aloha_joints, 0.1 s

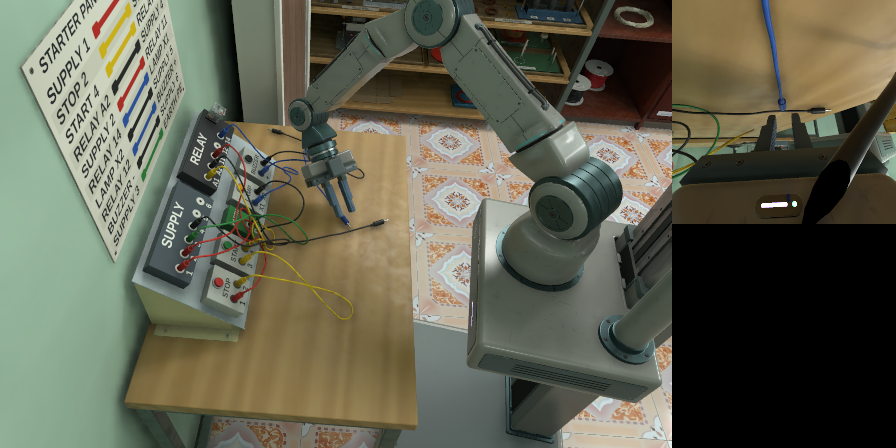R joints 39 59 22 93 1 75 -153, 452 -97 836, -51 54 -67, -73 -68 1, 21. Torso joints 535. Base. Camera 366 653 1692, 9 -63 -77, -98 -20 6
[0.674, 1.022, 0.385, 1.620, 0.024, 1.305, -2.668, 0.19, 0.535, 0.000, 0.000, 0.000]

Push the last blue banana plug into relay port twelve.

[0.678, 1.034, 0.386, 1.607, 0.027, 1.302, -2.671, 0.19, 0.535, 0.000, 0.000, 0.000]
